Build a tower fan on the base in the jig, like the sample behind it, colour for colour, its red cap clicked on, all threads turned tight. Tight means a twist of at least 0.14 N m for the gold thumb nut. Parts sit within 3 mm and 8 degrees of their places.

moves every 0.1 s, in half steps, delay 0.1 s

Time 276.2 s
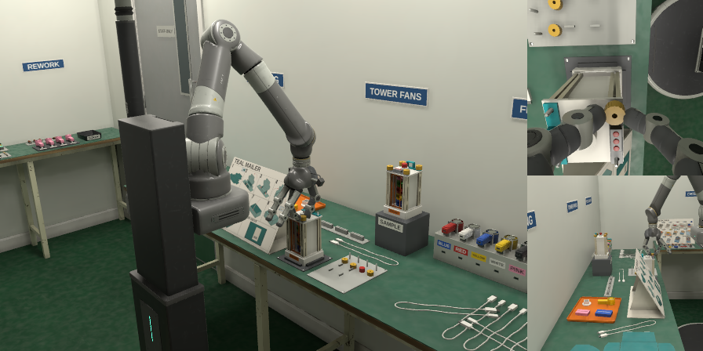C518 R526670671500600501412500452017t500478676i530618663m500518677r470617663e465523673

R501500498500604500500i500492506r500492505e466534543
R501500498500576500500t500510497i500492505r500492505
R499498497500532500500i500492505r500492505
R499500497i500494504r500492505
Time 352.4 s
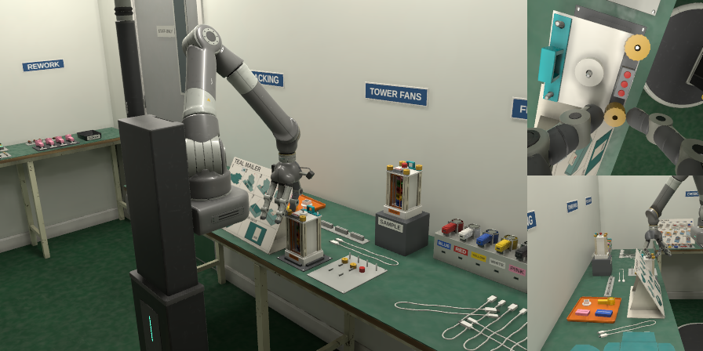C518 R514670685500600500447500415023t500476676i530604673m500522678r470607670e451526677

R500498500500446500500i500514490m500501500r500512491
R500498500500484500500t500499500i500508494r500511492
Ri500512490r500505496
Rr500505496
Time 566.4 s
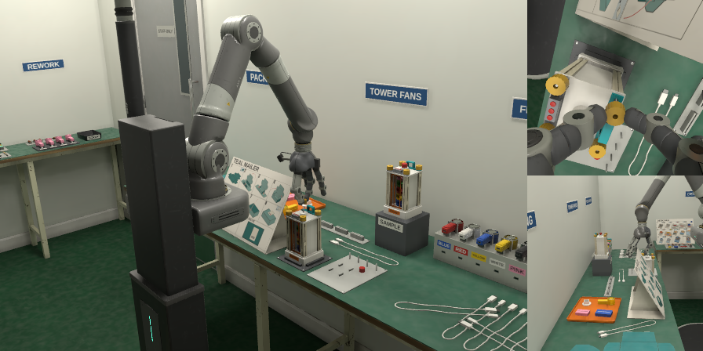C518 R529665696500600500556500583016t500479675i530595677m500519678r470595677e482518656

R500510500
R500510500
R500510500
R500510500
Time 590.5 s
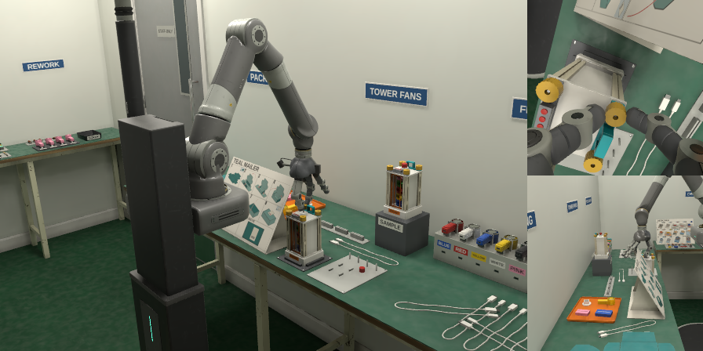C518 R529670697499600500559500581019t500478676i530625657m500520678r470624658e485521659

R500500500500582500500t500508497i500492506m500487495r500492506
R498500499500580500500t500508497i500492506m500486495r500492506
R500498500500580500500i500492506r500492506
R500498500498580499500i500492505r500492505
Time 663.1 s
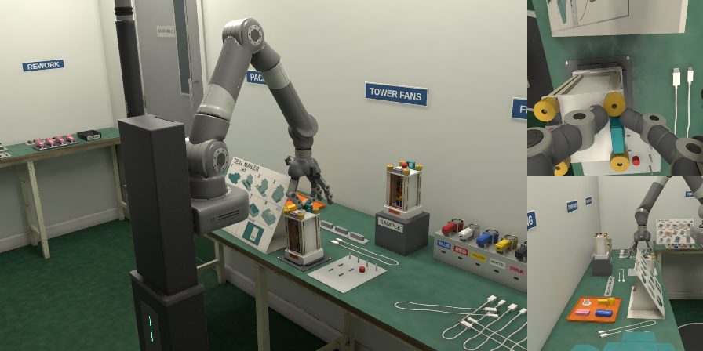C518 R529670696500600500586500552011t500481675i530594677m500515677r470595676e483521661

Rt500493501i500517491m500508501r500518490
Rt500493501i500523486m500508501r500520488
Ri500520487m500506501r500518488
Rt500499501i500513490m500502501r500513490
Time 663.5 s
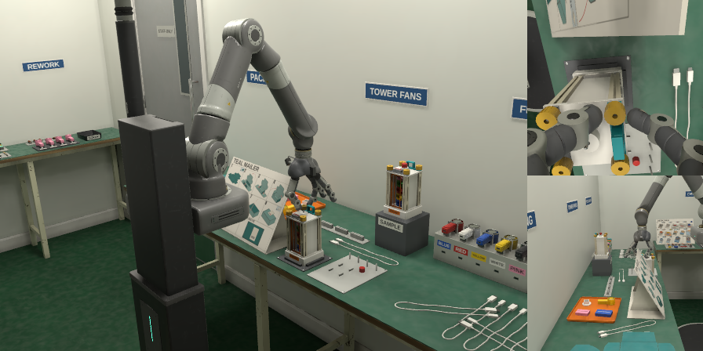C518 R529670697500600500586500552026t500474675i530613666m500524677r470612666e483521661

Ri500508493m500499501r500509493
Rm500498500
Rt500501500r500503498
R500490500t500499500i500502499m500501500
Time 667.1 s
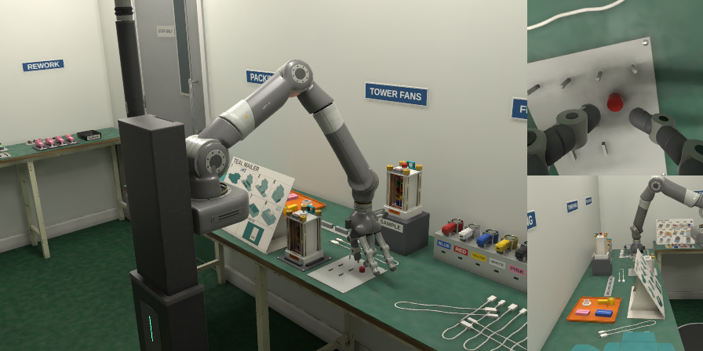C518 R574707654500600500541500409029t500473676i530625657m500525678r470623658e520554667

R500528500
R500520500
R500512500
R498506499
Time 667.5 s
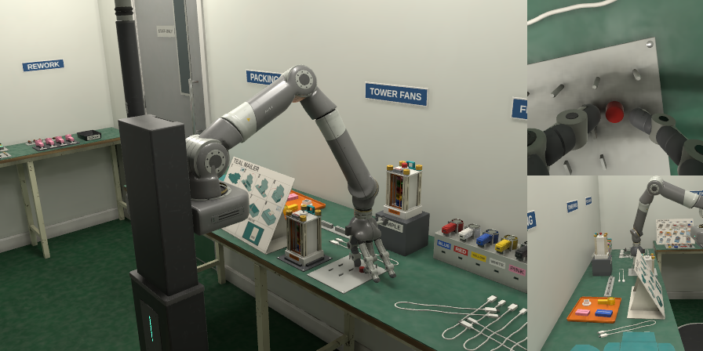C518 R574712654500600500541500409029t500473676i530625657m500525678r470623658e523559667

hold
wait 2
R500500500t500505500m500495500
hold
Rt500505500m500495500
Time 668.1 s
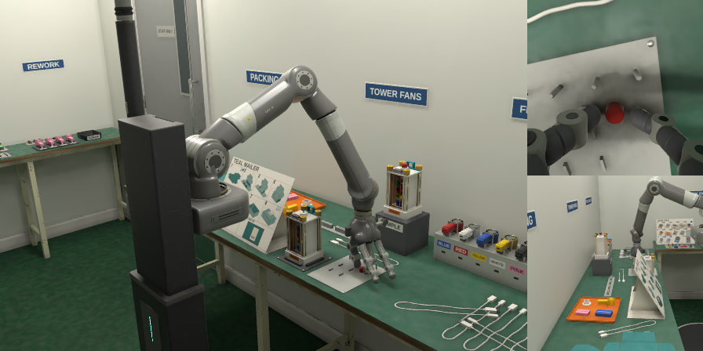C518 R574712654500600500541500409028t500473676i530625657m500524678r470623658e523559667

Rt500505500m500495500
Rt500505500m500495500
Rt500505500m500494500
Rt500502499m500495498r500501499
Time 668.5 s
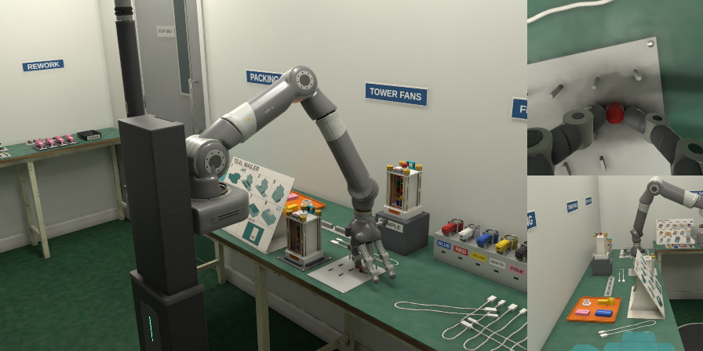C518 R574712654500600500541500409017t500479676i530625657m500519678r470623658e523559667

Rt500506497i500496504m500489495r500498501
Rt500510495i500493506m500483492r500494505
Rt500512495i500493506r500492506
Ri500492506m500483493r500493505
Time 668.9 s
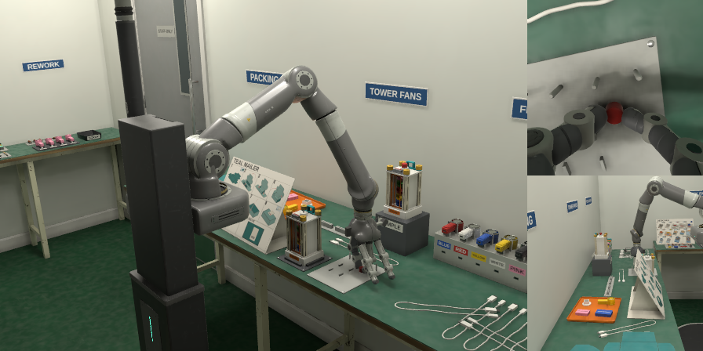C518 R574712654500600500541500409013t500480675i530620661m500516678r470616664e523559667

Ri500492506r500495503
Ri500492506r500499501
Ri500492505
Ri500492505r500503498
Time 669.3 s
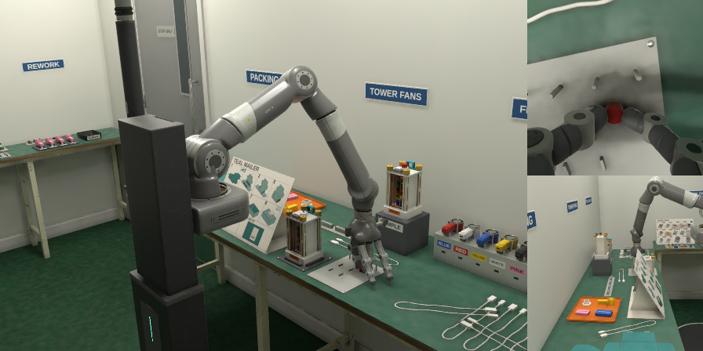C518 R574712654500600500541500409013t500480675i530611668m500516678r470606672e523559667

R500490500
R500474500i500493504
R500456500
R500440500
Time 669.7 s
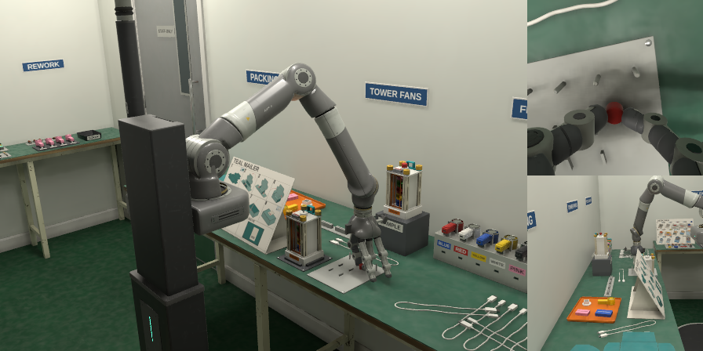C518 R574709654500600500541500409013t500480675i530602673m500516678r470606672e522557667

R500424500i500497501r500502499
R499408502
R492400504i500497501
R484398509i500496501
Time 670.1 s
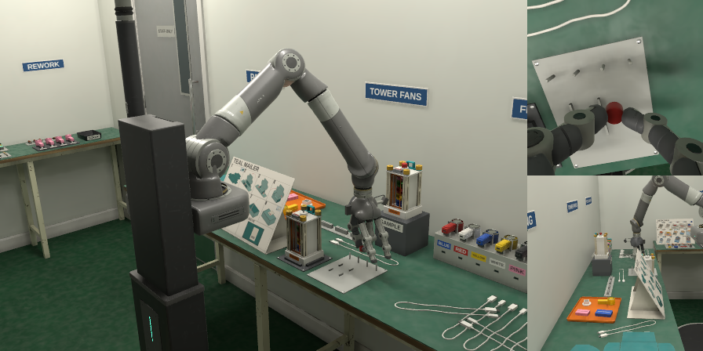C518 R574693654501600500541500409013t500480675i530598675m500516678r470607671e514546666

R473404518
R459412526
R443424535
R432440544
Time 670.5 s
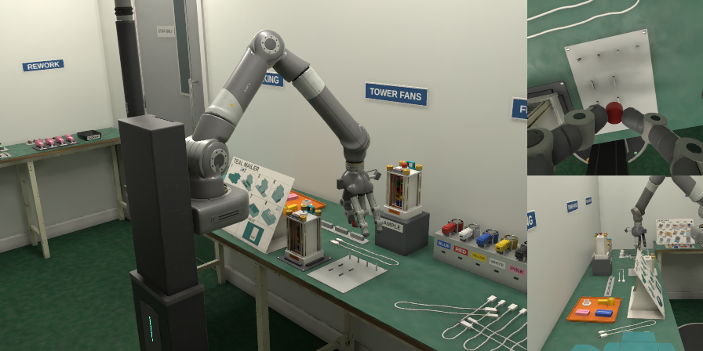C518 R566670659501600500541500409013t500480675i530594676m500516678r470608670e499532665

R424458550
R416472554
R413482555
R413486555e432480502
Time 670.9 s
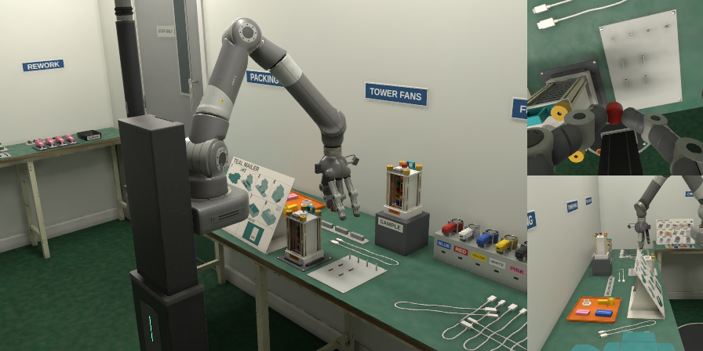C518 R549661670501600500541499409013t500480675i530594676m500516678r470608670e482522664

R416490554
R424494550
R441496537
R462500525
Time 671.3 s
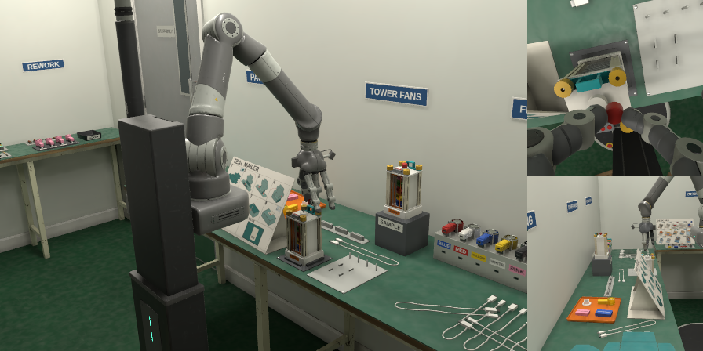C518 R531659681501600500541499409013t500480675i530594676m500516678r470608670e468518663

R481502512
R494500504
hold
R500500500
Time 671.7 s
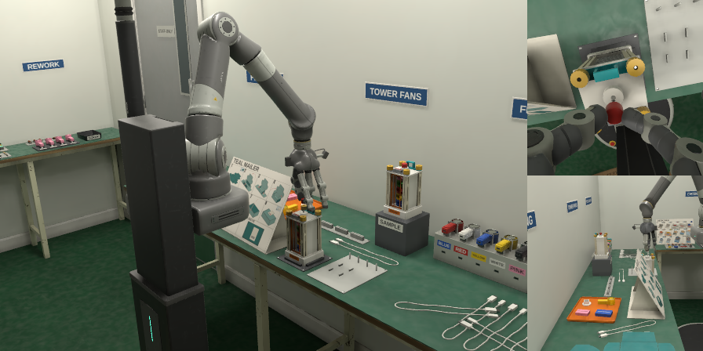C518 R528659684500600499541499409013t500480675i530594676m500516678r470608670e464517663

hold
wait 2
R500502500
R500508500
R500510500
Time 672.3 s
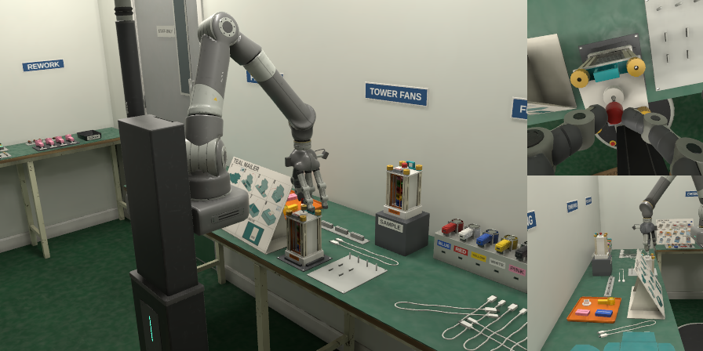C518 R528660684500600500541500409013t500480675i530594676m500516678r470608670e464517663

R498510499
R498510499
R500510500
R500510500
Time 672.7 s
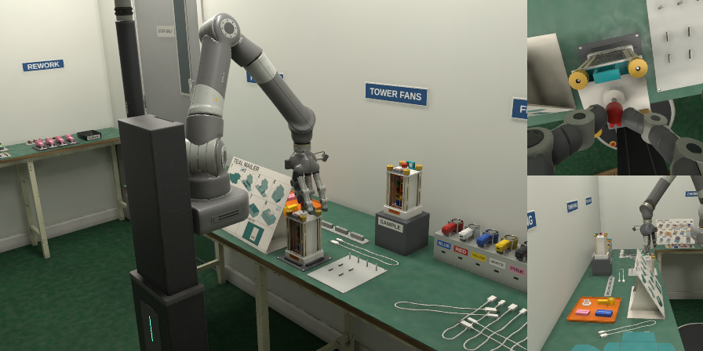C518 R527662684500600500541500409013t500480675i530594676m500516678r470608670e465518664

R500510500
R498510499
R498510499
R500510500
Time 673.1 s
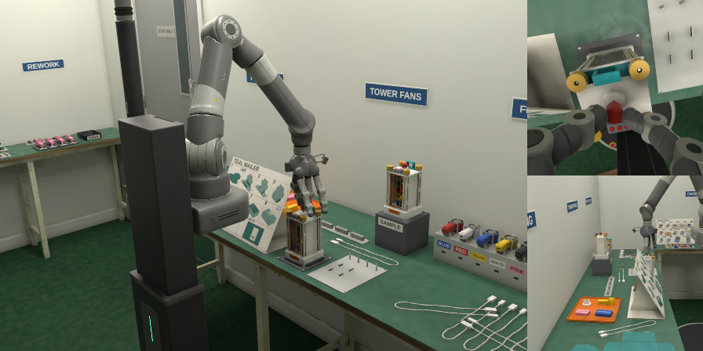C518 R527664684500600500541500409013t500480675i530594676m500516678r470608670e466519666

R500510500
R500510500
R500508500
R500504500
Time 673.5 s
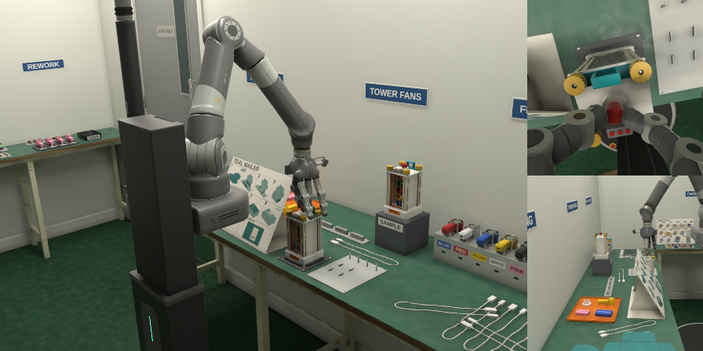C518 R527667684500600500541499409013t500480675i530594676m500516678r470608670e467520667

hold
hold
R500504500t500516494i500501500m500476489
R500508500t500518492m500473487
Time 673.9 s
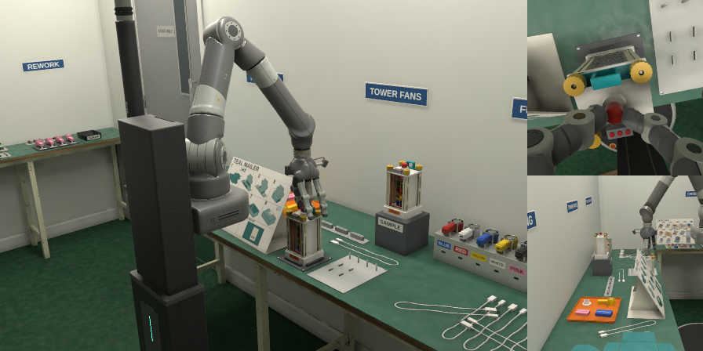C518 R527667684500600500541500409013t500480675i530594676m500516678r470608670e468520668

R500508500
R500508500i500499501m500472487
R501510498
R501514498
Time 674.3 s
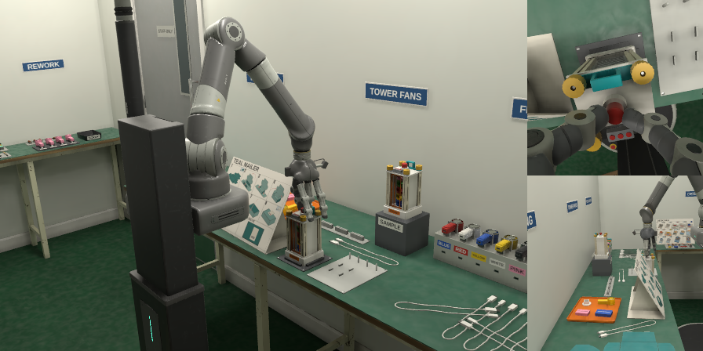C518 R527668684500600500541500409012t500481675i530595676m500516678r470608670e469521668

R500516500
R500518500
hold
R500518500
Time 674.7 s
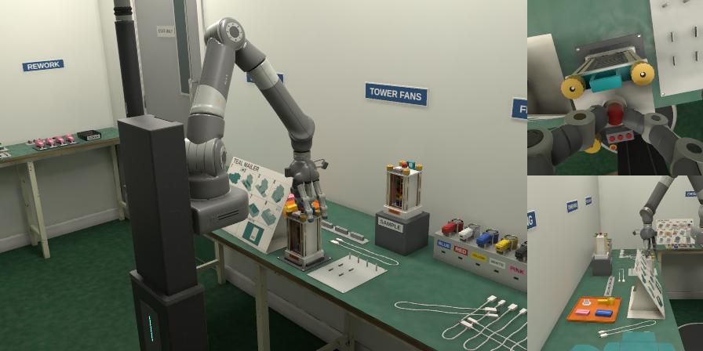C518 R527669684500600500541500409012t500481674i530595677m500516677r470608670e469521669

R500516500
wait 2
R500512500
R500506500
R500502500
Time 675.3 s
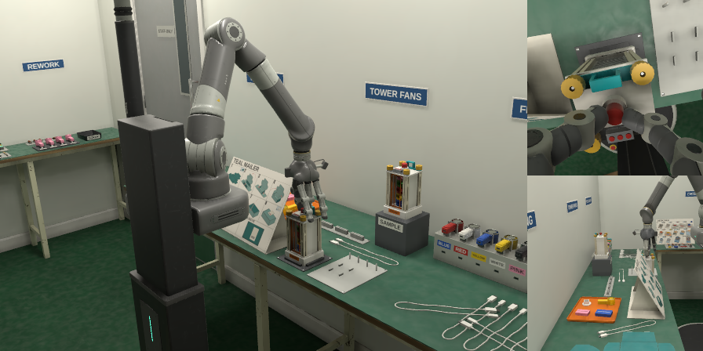C518 R527669684500600500541500409012t500481674i530595677m500516677r470608670e469521669

R500498500
R500496500
R500492500
hold
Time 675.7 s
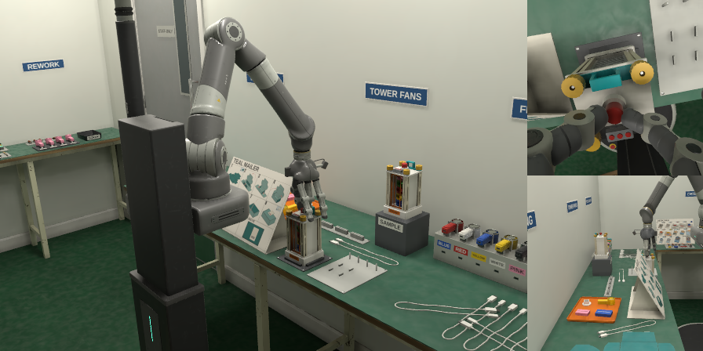C518 R527668684500600499541499409012t500480675i530595677m500516677r470608670e468521668

hold
hold
R500500500
hold
hold
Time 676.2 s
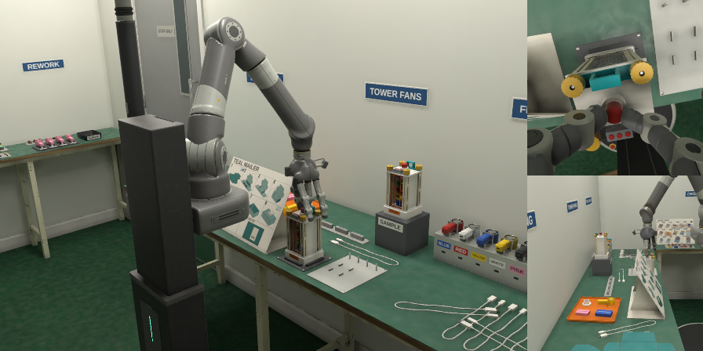C518 R527668684500600499541499409012t500480675i530595677m500516678r470608670e468521668

hold
R500500500
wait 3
Rt500513495m500480491
Rt500504499m500494498
Rt500499500m500501500
Rt500498500m500502500
Rt500497500m500503500
Rt500496500m500503500
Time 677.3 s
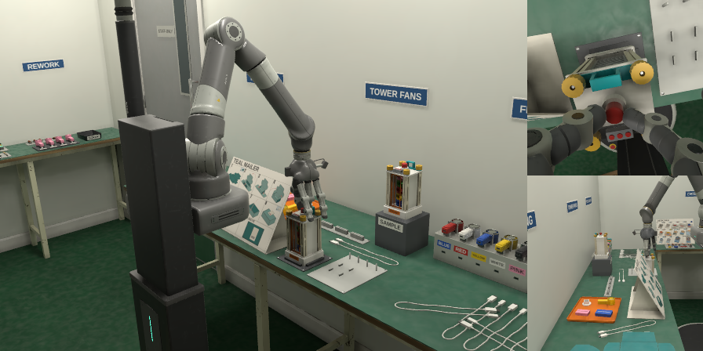C518 R527668684500600500541499409017t500478675i530595677m500518678r470608670e468521668

Rm500503500
Rt500498500i500511494m500504500r500506496
Ri500517491r500509494
Rt500499500i500517490
